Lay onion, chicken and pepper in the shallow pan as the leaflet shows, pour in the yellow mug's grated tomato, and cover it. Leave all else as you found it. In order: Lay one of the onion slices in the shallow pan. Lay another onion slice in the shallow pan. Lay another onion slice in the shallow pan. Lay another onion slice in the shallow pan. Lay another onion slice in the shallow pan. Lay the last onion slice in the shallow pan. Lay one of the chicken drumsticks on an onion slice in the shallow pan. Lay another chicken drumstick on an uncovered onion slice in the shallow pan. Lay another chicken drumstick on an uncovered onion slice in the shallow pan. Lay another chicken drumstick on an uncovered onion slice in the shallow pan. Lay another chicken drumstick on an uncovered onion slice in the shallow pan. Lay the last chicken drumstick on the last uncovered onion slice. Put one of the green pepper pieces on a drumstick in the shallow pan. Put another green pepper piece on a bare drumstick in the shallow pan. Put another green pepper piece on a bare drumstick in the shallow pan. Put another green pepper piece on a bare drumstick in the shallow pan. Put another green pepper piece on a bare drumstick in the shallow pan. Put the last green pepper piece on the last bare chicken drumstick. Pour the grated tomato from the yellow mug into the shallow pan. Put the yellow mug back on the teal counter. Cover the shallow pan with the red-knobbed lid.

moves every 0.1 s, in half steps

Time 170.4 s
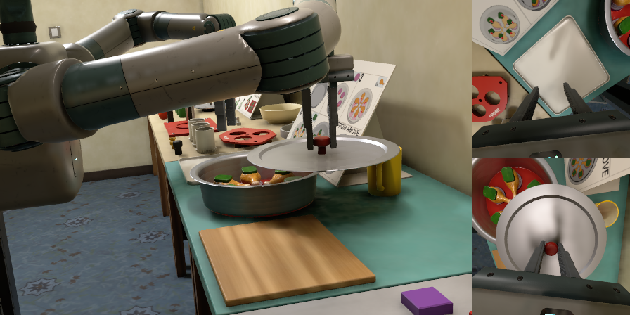C514 R535568521501600500600499493033e515514439 L488576630500600500468500405065e420504681

R385500592
R385500592
R387504590
R401524578
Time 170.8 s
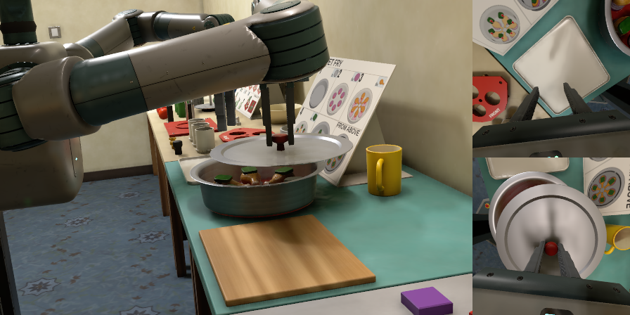C514 R516569536500600500600500493033e517512452 L488576630500600500468500405065e420504681

R420546563
R450558537
R473554518
R489540504
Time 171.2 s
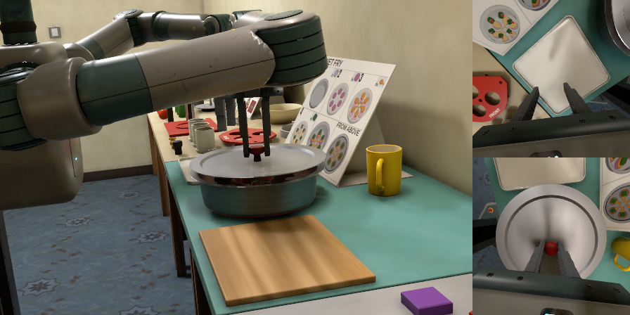C514 R505577545500600500600500493033e518516461 L488576630500600500468500405065e420504681

R496524499
R498510498
hold
hold
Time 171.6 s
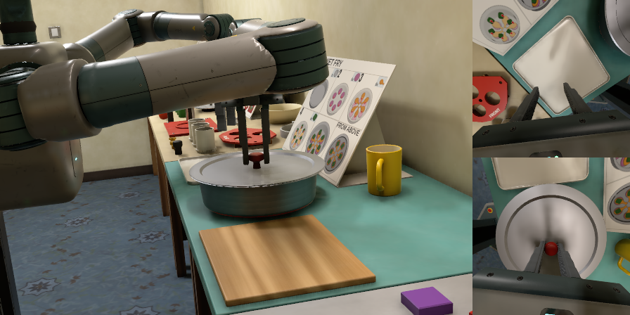C514 R505580545500600500600500494033e519518461 L488576630500600500468500405065e420504681

hold
hold
hold
hold
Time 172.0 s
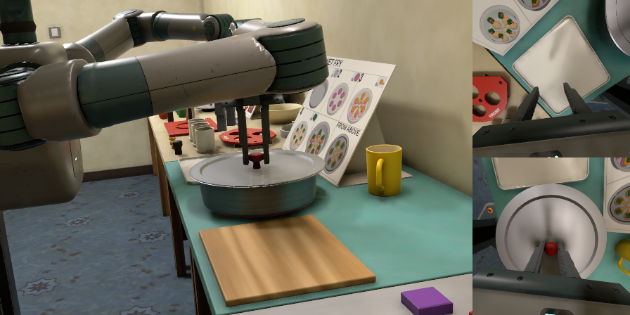C514 R505581545500600500600500494033e519518461 L488576630500600500468500405065e420504681

hold
hold
R498500498
hold
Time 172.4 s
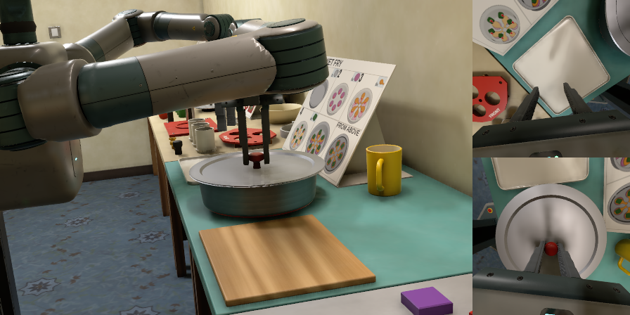C514 R505581545500600500600500494033e519518461 L488576630500600500468500405065e420504681

hold
hold
hold
R498500498500500500539
